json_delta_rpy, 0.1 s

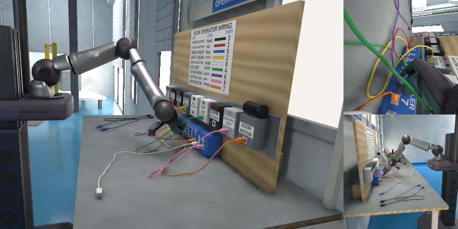R 658 -120 46, 73 0 -69, 3 100 3, 3, tips 15 34 124, 16 59 126, 6 45 62, -10 42 56, -22 42 51. Base. Camera 228 -1167 392, 32 93 -21, 95 -31 6

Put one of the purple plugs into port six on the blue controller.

{"arm": {"grip": 0.00}}
